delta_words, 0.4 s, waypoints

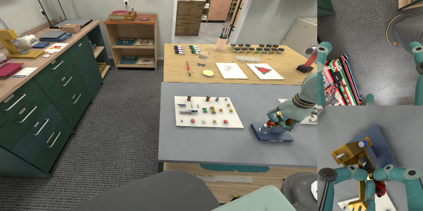R 535 476 368, 18 97 15, -86 23 -45, 12, tips 0 -14 132, 12 7 132, -13 7 133. L -519 169 78, 0 100 0, 95 0 31, 142, tips 0 82 147, 71 -41 147, -71 -41 147. Base. Head -18 45. Camera 567, 0 71 71, 100 0 0

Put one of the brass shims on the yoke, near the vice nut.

R left 3 up 15 near 13 open 1t500499500i500500500m500500500 L right 0 tipaway 0 B500500500 E501500
